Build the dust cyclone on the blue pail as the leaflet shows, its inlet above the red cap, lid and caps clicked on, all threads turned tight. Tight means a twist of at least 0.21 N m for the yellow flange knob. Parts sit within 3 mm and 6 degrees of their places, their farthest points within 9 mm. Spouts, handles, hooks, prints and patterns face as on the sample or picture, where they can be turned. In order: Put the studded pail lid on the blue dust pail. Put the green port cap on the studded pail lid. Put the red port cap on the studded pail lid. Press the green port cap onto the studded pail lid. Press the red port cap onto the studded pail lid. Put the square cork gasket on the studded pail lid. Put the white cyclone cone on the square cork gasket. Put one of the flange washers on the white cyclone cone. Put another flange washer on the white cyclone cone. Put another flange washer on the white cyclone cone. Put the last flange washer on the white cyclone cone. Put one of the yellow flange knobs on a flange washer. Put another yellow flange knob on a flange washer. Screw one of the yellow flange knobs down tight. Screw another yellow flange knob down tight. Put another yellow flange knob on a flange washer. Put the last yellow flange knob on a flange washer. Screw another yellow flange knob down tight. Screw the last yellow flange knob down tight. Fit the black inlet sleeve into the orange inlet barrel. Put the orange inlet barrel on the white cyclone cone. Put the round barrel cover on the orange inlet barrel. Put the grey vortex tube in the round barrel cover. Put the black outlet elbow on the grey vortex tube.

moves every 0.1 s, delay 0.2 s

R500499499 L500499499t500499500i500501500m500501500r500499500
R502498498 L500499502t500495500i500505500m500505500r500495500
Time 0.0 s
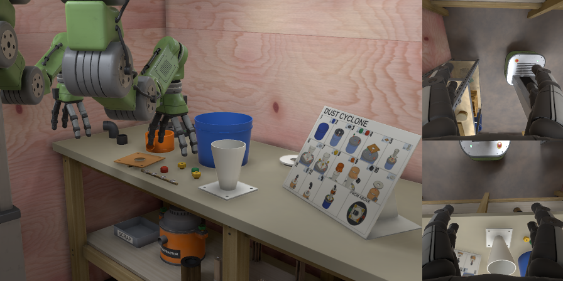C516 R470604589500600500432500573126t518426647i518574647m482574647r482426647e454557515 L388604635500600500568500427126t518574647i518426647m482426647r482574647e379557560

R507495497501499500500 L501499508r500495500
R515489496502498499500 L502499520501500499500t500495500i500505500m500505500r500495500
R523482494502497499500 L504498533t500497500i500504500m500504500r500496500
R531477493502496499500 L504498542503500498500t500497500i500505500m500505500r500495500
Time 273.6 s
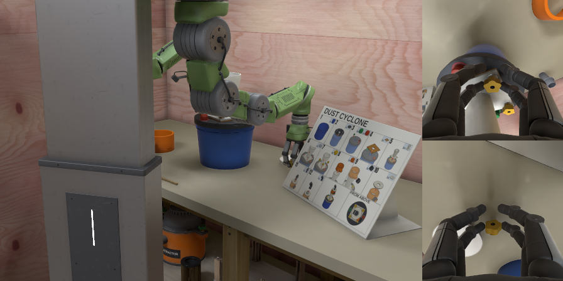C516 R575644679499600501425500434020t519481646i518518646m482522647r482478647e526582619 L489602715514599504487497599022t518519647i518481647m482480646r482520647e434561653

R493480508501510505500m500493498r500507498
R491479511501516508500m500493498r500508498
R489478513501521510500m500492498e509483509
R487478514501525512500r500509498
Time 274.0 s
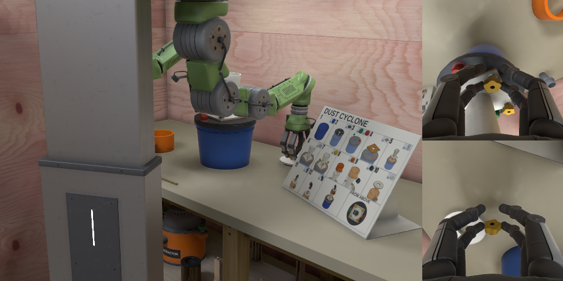C516 R574637681495600503419498441021t519481646i518518646m482522648r482477648e527579621 L489602715514599504487497599022t518519647i518481647m482480646r482520647e434561653

R486477515501527514500m500491497r500510497
R485477514500528516500
R485478513499528517500r500511497
R485480512498527517500m500490497e510482505
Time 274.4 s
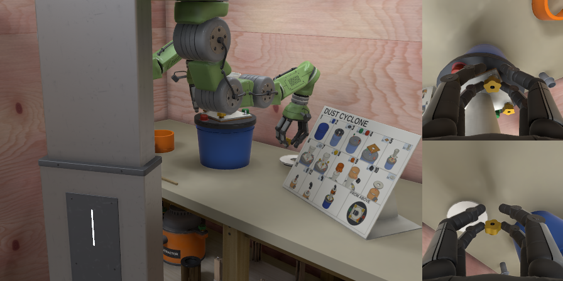C516 R568627689477597510404480478021t519481646i518518646m482521648r482478648e531567625 L489602715514599504487497599022t518519647i518481647m482480646r482520647e434561653

R485480511497527518500r500511496e509490504
R485481510496526519500m500489497r500512496e509494503
R485482510495525520500m500489496e509496503
R485481510494524520500m500488496r500513496e508497502
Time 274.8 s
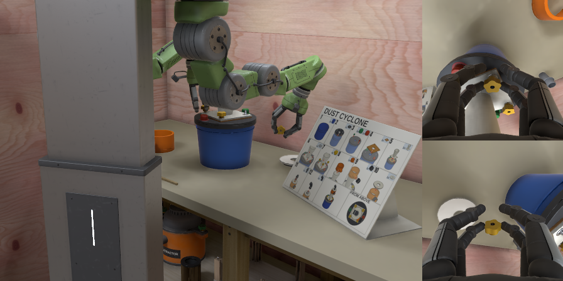C516 R562619694461590518410458514021t519481646i518518646m482521647r482478648e534563625 L489602715514599504487497599022t518519647i518481647m482480646r482520647e434561653

R484482508492523521500e507499501
R484482508492522522500m500487496
R484484507491521523500r500514495
R485484506490520523500m500487495
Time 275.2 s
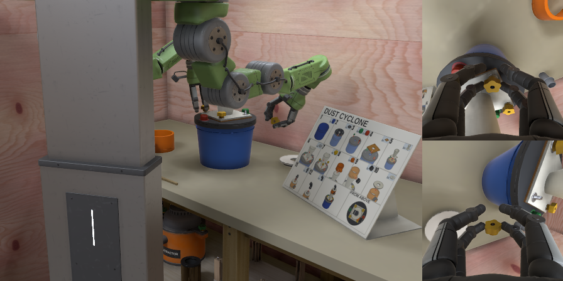C516 R554610700442576529442436551021t519481646i518518646m482521647r482479647e537561625 L489602715514599505487497599022t518519647i518481647m482480646r482520647e434561653

R485484506489519523500m500486495r500515495
R484485505489517524500
R484485505489516525500m500485495r500515495
R484487504488514525500
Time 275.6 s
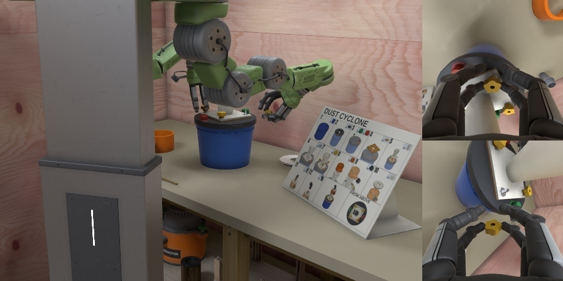C516 R548603703428558538484433573021t519481646i518518646m482522647r482479647e538557625 L489602715514599504487497599022t518519647i518481647m482480646r482520647e434561653

R484487503487513526500m500484495r500516495
R484488502486512526500
R484489502486510526500m500483494
R484490502487508526500r500517494
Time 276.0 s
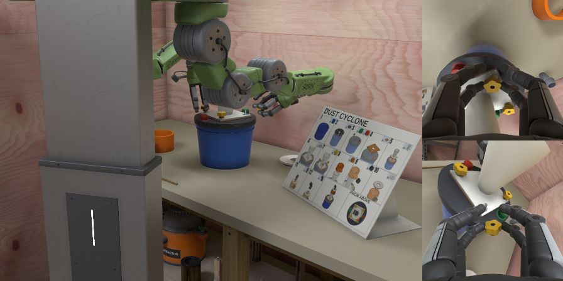C516 R541597706419536546525450583021t519481646i518518646m482522647r482479647e537561623 L489602715514599504487497599022t518519647i518481647m482480646r482520647e434561653

R484492501488507526500
R485495500488505524500m500482494
R487497499490503521500r500518494
R490501499493502515500m500481493
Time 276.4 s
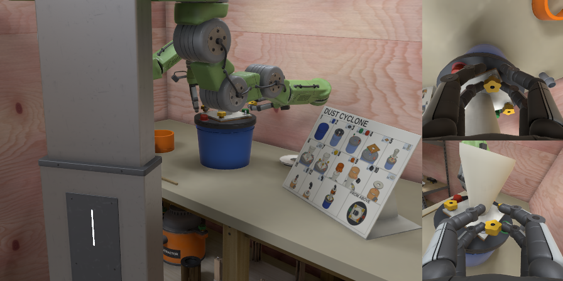C516 R535593707415513551548481586021t519481646i518518646m482521647r482479647e535566622 L489602715514599504487497599022t518519647i518481647m482480646r482520647e434561653

R494504498496501509500
R496502498498501504500
R498500499m500480493r500519493
R498499499500500500500
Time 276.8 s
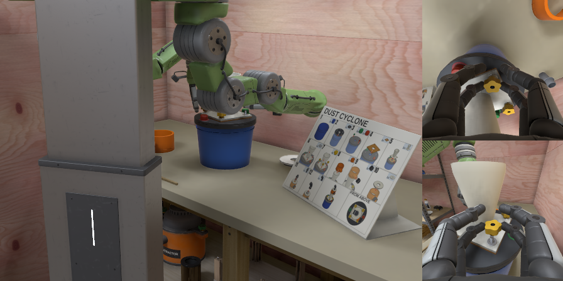C516 R532593707415501552552500585021t519481646i518518646m482521647r482479647e533569621 L489602715514599504487497599022t518519647i518481647m482480646r482520647e434561653

hold
Rm500479493r500520494
R498500499500500498500r500520493e500504500
R498501499500500497500
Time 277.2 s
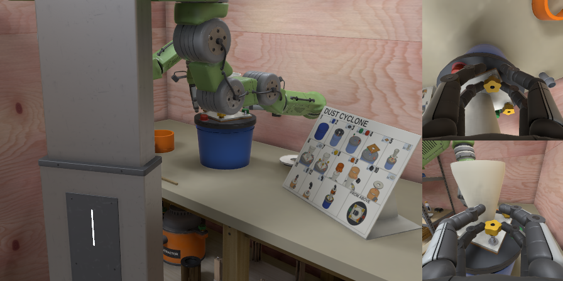C516 R532593707415501553553501585021t519481646i518518646m482521647r482479647e533569621 L489602715514599504487497599022t518519647i518481647m482480646r482520647e434561653

R498502499m500479492r500521492
R498503499500500499500
R498504499m500478492r500522492
R498503499
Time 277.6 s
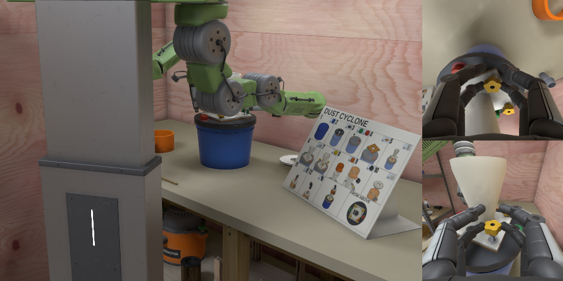C516 R532595707415504553553499585021t519481646i518518646m482521647r482479647e533570621 L489602715514599504487497599022t518519647i518481647m482480646r482520647e434561653

R498503499
R498504499r500523492
R499505499m500477492
R499504499r500523491
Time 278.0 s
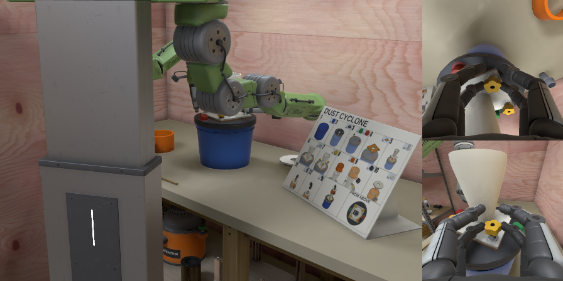C516 R532597707415504553553499585021t519481646i518518646m482521647r482479647e533571621 L489602715514599504487497599022t518519647i518481647m482480646r482520647e434562653

R498502499m500477491r500524491
hold
Rm500477491
Rm500476490
Rt500497500i500504500m500479491r500522491
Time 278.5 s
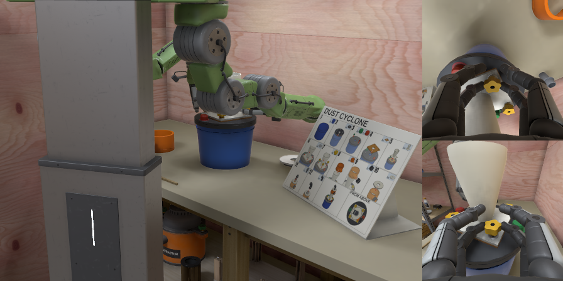C516 R532598707415504553553499585021t519481646i518518646m482521647r482479647e533571621 L489602715514599505487497599022t518519647i518481647m482480646r482520647e434561653

Rt500491500i500510500m500486492r500515492
Rt500486501i500514501m500493494r500508494
Rt500488500i500512500m500496494r500505494
Rt500493500m500498496r500503496
Rm500499498r500501498
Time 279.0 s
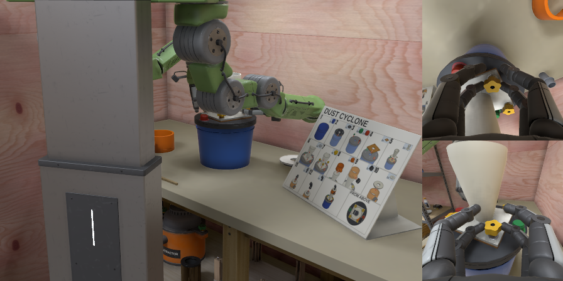C516 R531598707415504553553499585042t519470647i518529647m482522645r482478645e533571621 L489602715514599504487497599022t518519647i518481647m482480646r482520647e434561653

Rm500501500r500500499
Rm500503501r500498500
Rm500505501r500496501
Rm500508502r500493502
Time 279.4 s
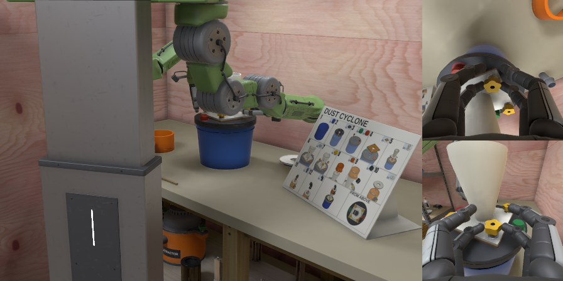C516 R532599707415504553553499585052t519466646i518534646m482523643r482477643e533571621 L489602715514599505487497599022t518519647i518481647m482480646r482520647e434561653

Rm500508503r500491503
Rm500507502
Rr500495501
R498498499
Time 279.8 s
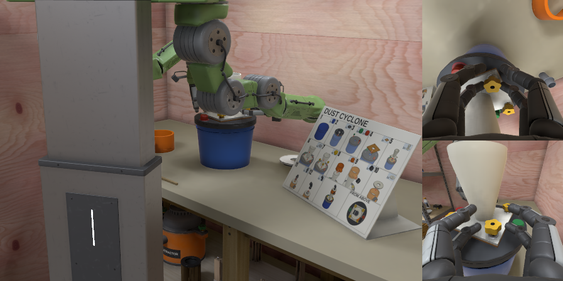C516 R532599707415504553553499585052t519466646i518534646m482532646r482468646e533571621 L489602715514599504487497599022t518519647i518481647m482480646r482520647e434561653

R499493498e500502499
R499487498e498506497 Le501499501
R500482498501500498500
R501479498504499495500
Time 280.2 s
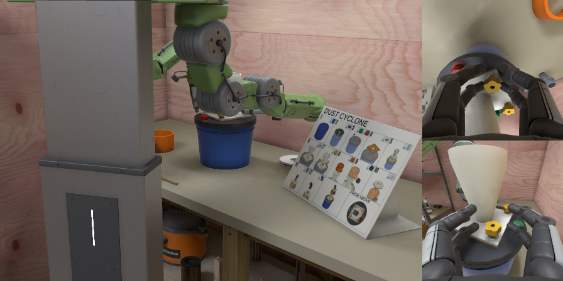C516 R532596706415504553553499585052t519466646i518534646m482534646r482466646e533573620 L489602715514599505487497599022t518519647i518481647m482480646r482520647e434561653

R502482496509498488500
R503486495515497481500t500503500i500498500m500498500r500502500
R504489495519495475500t500505500i500495500m500495500r500505500
R504493495521493472500
